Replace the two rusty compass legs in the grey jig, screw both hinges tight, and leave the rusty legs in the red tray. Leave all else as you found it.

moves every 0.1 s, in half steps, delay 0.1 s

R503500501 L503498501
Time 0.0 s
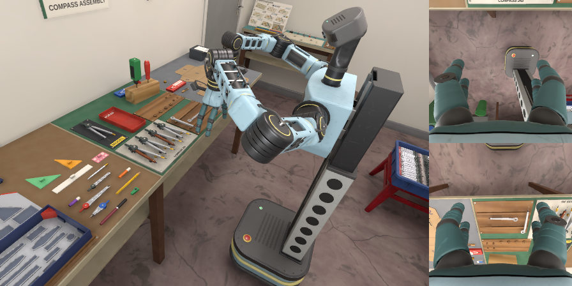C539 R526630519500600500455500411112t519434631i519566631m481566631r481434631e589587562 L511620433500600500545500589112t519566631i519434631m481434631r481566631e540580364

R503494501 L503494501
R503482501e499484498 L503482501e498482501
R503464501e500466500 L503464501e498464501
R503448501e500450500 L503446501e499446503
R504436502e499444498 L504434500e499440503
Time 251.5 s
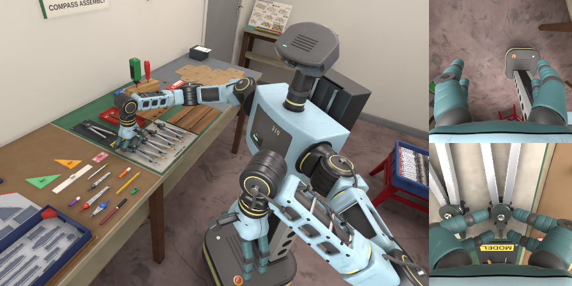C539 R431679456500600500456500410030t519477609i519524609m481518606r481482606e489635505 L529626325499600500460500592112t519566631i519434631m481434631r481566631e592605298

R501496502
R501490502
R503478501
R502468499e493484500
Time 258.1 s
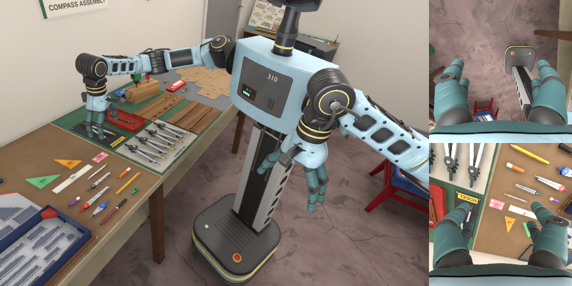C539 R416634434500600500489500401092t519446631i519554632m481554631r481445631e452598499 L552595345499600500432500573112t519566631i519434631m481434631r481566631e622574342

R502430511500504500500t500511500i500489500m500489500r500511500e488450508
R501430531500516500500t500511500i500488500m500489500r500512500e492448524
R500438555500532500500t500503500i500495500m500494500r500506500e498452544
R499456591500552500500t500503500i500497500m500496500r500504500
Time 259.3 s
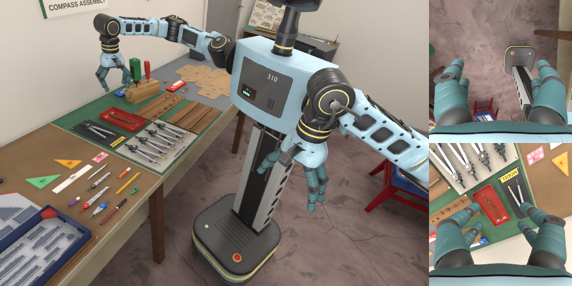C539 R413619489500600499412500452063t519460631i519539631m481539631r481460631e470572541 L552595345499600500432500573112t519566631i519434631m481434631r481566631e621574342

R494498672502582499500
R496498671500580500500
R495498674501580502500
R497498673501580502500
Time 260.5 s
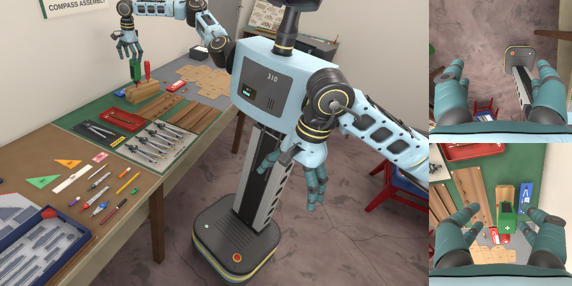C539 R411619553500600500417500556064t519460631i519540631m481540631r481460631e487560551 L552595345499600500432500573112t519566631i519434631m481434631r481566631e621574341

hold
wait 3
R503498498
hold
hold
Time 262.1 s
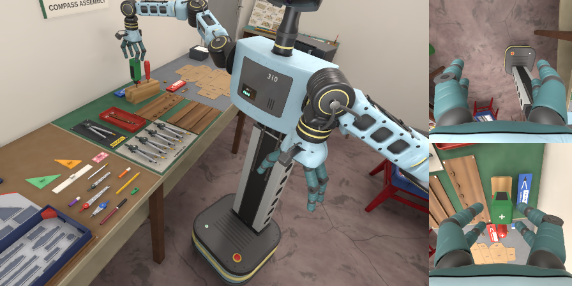C539 R413622563500600500417500556051t519466631i519533631m481533631r481467631e488561552 L552595345499600500432500573112t519566631i519434631m481434631r481566631e621574341

R504576502t500499500m500502500
R503578501
R503570501
R503556501
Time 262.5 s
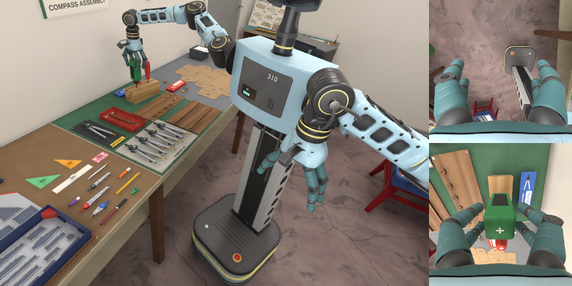C539 R413635563500600500417500556053t519465631i519534631m481534631r481465631e487564552 L552595345499600500432500573112t519566631i519434631m481434631r481566631e621574341

R502540499
R503524498
R503512498
hold
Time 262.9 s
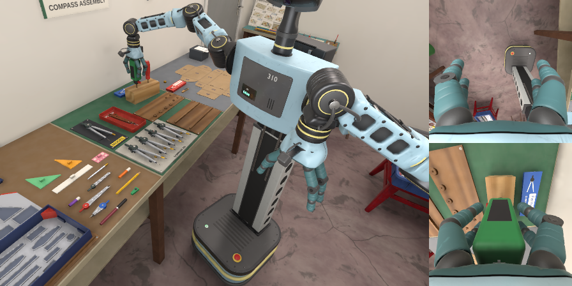C539 R413642563500600500417500556053t519465631i519534631m481534631r481465631e486565552 L552595345499600500432500573112t519566631i519434631m481434631r481566631e621574341

R503500501
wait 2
Rt500505500i500495500m500495500r500505500
hold
Rt500505500i500495500m500495500
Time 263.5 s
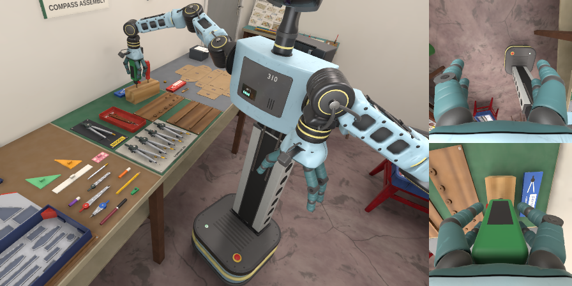C539 R413642563500600500417500556049t519468631i519533631m481533631r481467631e486565552 L552595345499600500432500573112t519566631i519434631m481434631r481566631e621574341

Rt500505500i500495500m500495500r500505500
Rt500505500i500495500m500495500r500505500
Rt500505500i500495500m500495500r500505500
Rt500499500i500501500m500499500r500505500
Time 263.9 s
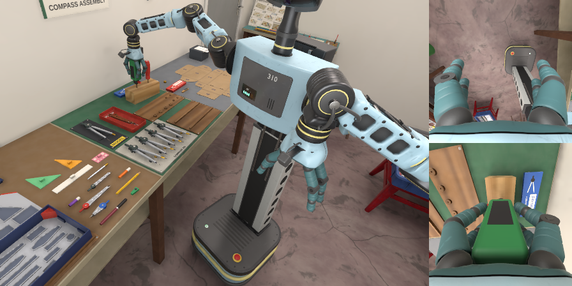C539 R413642563500600500417500556040t519473631i519528631m481528631r481472631e486565552 L552595345499600500432500573112t519566631i519434631m481434631r481566631e621574341

Rt500506498i500492498m500492498r500507498
Rt500516495i500476492m500477492r500522493
Rt500526491i500463484m500464484r500535485
Rt500525491i500463484m500465484r500534485
R503496501t500519494i500471489m500473490r500526490
R503494501m500474490r500525490
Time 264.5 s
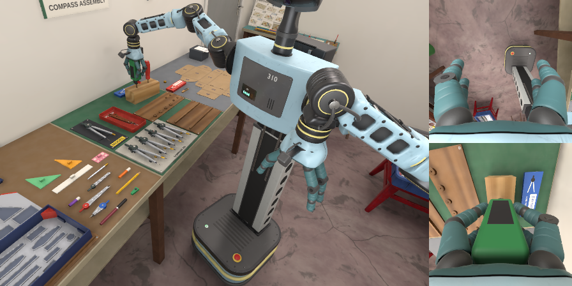C539 R413642563500600500417500556036t519475631i519526631m481525630r481476631e485565552 L552595345499600500432500573112t519566631i519434631m481434631r481566631e621574341

R503492501
R503486501
R504478500
R504468500t499521492i500467486m500470487r500529487
R503458498t499519494i500471489m500474490r500525490
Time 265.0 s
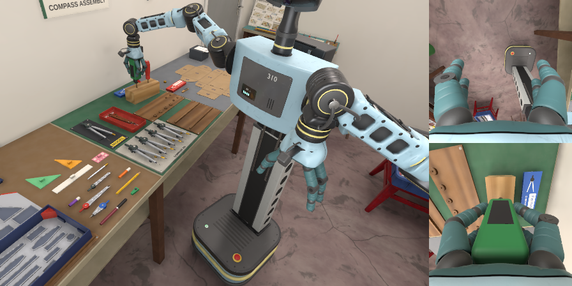C539 R413640563500600500417500556036t519475631i519526631m481524630r481476631e486565552 L552595345499600500432500573112t519566631i519434631m481434631r481566631e621574342

R503446501t500521492i500468486m500470487r500529487
R503440501t500524491i500464484m500467485r500532485
R504436500t500526489i500461481m500463482r500535482
R503440498
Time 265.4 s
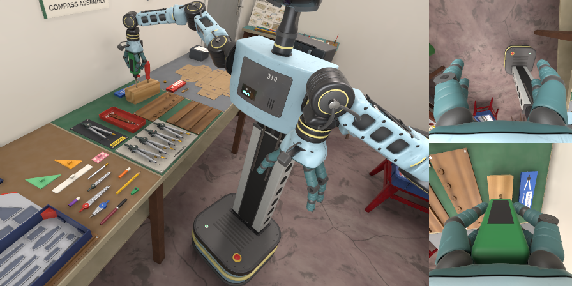C539 R413631563500600500417500556035t519475630i519526631m481524630r481476630e488562552 L552595345500600500432500573112t519566631i519434631m481434631r481566631e621574342

R504446500
R503456501m500464482
R503468501
R502480499
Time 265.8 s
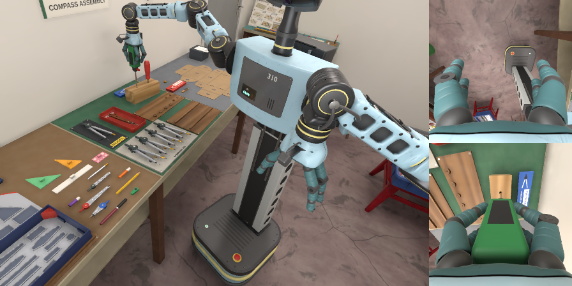C539 R413624563500600500417500556035t519475630i519526631m481524630r481477630e489561552 L552595345500600500432500573112t519566631i519434631m481434631r481566631e621574341

hold
hold
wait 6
R505494497
R507494486500498500500
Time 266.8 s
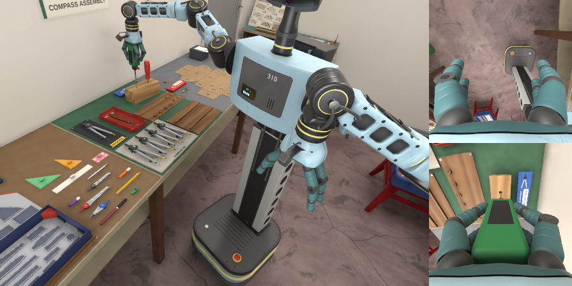C539 R413623563500600500417500556035t519475630i519526631m481524630r481477630e488561552 L552595345500600500432500573112t519566631i519434631m481434631r481566631e621574341

R510494467500494500500
R517496437500486500500
R523496409500478500500
R529496379500472500500
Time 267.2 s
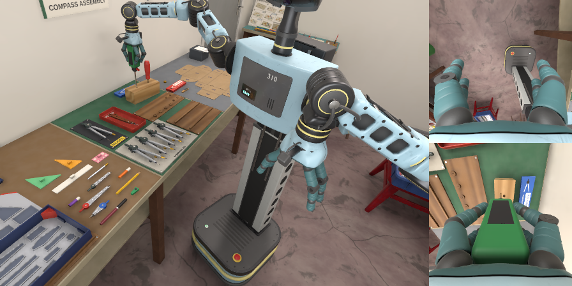C539 R415623555500600500414500550035t519475630i519526631m481524630r481477630e491559553 L552595345500600499432500573112t519566631i519434631m481434631r481566631e621574342

R532496358500470500500
R535496344498470501500
R536496339497470499500
R537496336497470499500e478512495
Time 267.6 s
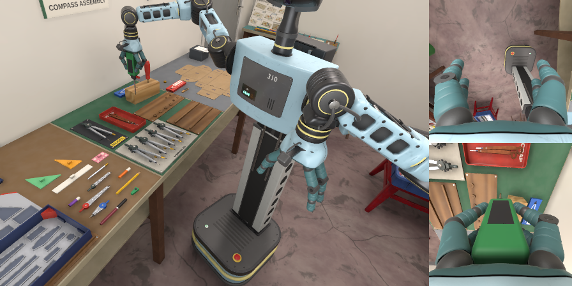C539 R420623530500600501406499535035t519475630i519526631m481524630r481477630e492557553 L552595345500600500432500573112t519566631i519434631m481434631r481566631e621574341

R537496336499470498500
R535496337497468499500
R535496337497468499500
R535496337497468499500
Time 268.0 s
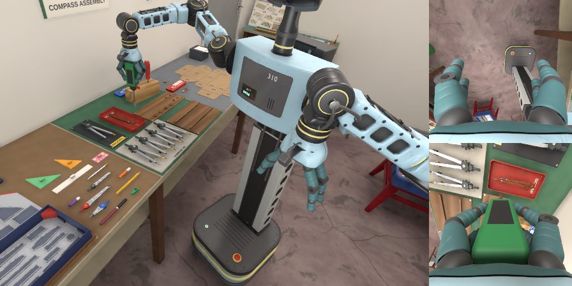C539 R425623503500600501402500517035t519475630i519526631m481524630r481477630e485561550 L552595345500600500432500573112t519566631i519434631m481434631r481566631e621574342

R537498336499470498500
R535498337500470500500
R536500341498470501500
R533508352497470499500
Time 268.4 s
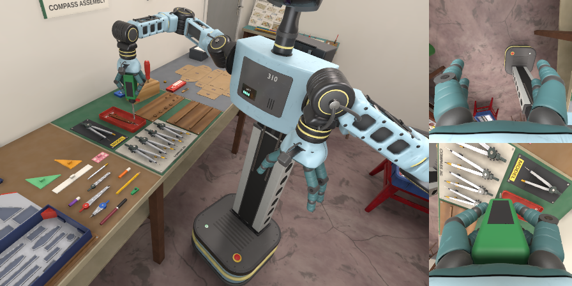C539 R431623476500600501400500500035t519475630i519526631m481524630r481477630e469572541 L552595345499600499432500573112t519566631i519434631m481434631r481566631e621574342

R531520371497472499500
R523534399497478499500
R517544430498484501500
R511540462498490501500
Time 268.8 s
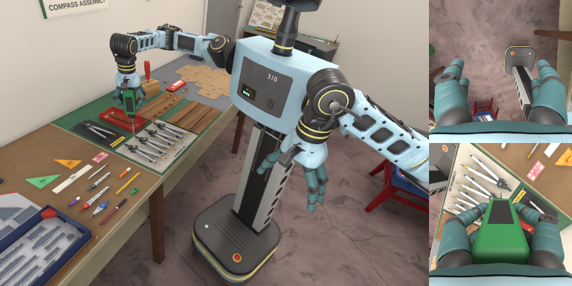C539 R435628456500600501401500486035t519475630i519526631m481524630r481477630e459585528 L552595345499600500432500573112t519566631i519434631m481434631r481566631e622574342

R506530484
R505516497
Rt499525490i501461480m501464482r501535482
hold
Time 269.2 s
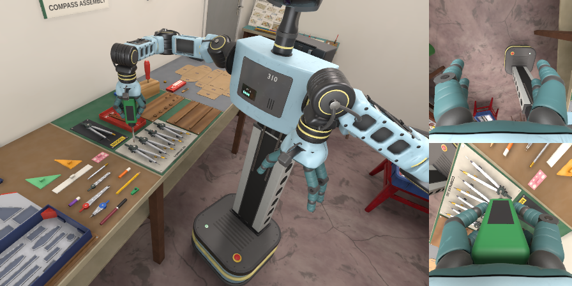C539 R435632454500600500401500484035t519475630i519526631m481524630r481477630e458587527 L552595345499600500432500573112t519566631i519434631m481434631r481566631e622574342

hold
R501500502
R501504502
R501510502
R501512502
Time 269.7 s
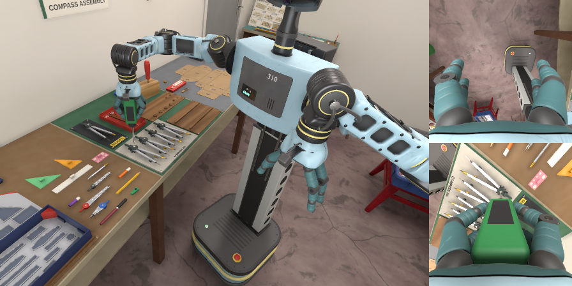C539 R435633454500600500401500484035t519475630i519526631m481524630r481477630e458587527 L552595345499600500432500573112t519566631i519434631m481434631r481566631e622574342

R503510501
R503508501
R503506501
hold
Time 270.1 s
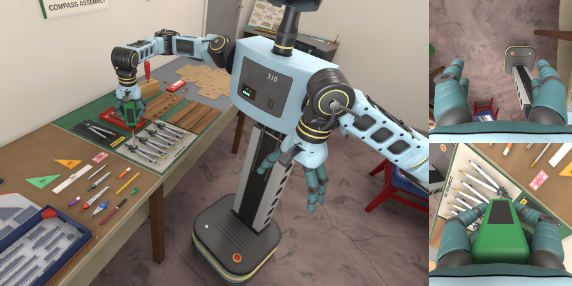C539 R435635454500600500401500484035t519475630i519526631m481524630r481477630e458587527 L552595345499600500432500573112t519566631i519434631m481434631r481566631e622574342

R501500502
hold
hold
hold
R503498501
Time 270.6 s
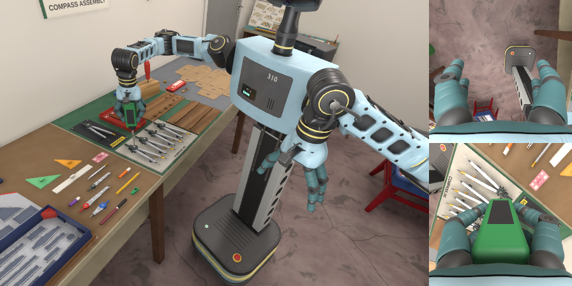C539 R435636454500600500401500484035t519475630i519526631m481524630r481477630e458587527 L552595345499600500432500573112t519566631i519434631m481434631r481566631e622574342

R503502501
R503508501
R503512501
R503516501
R501516502
